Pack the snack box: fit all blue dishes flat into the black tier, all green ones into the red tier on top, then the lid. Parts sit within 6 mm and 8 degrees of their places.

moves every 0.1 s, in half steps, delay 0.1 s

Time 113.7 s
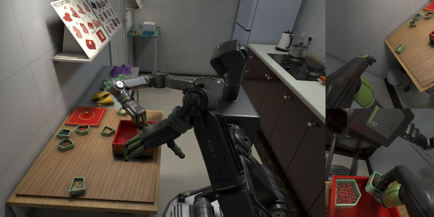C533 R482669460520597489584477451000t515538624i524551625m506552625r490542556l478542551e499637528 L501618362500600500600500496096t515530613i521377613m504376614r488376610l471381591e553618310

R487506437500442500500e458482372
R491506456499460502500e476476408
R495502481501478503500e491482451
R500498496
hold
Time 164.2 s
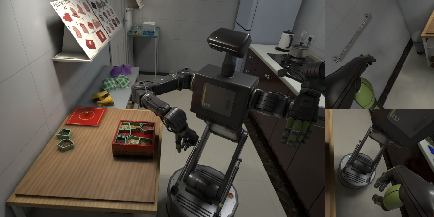C533 R533666424493599492566510575013t515532624i524561625m506561625r490540566l479539559e483625466 L620618400500600500552500586096t515530613i521377613m504376614r488376610l471381591e691618423

B488483546
B490485540
B492488533
B494491526
B496494517
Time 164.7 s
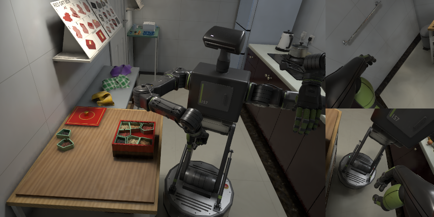C533 R542666425494599491553510584013t515532624i524561625m506561625r490540566l479539559e486625460 L632618415500600500537500593096t515530613i521377613m504376614r488376610l471381591e698619447

B498496509
hold
hold
hold
hold
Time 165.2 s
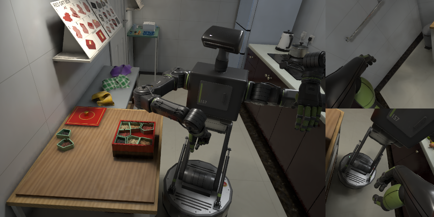C533 R543666425494599491551510585013t515532624i524561625m506561625r490540566l479539559e486625459 L633618417500600500535500594096t515530613i521377613m504376614r488376610l471381591e698618450

hold
R476492509500512500500
R449488517501524498500
R421490526502538497500
R400496535505548496500e413506577
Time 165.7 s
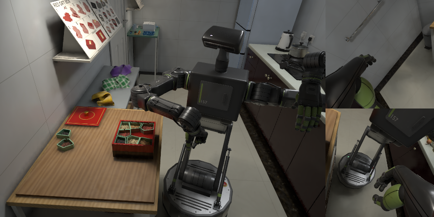C533 R536665427494600493561509578013t515532624i524561625m506561625r490540566l479539559e476626466 L633618417500600500535500594096t515530613i521377613m504376614r488376610l471381591e698618449

R384498538505556496500e409502595
R380498540503558495500e415506608
R378498541503560495500e426510614
R378498541503560495500e440512613
R379498539501560494500e452506616
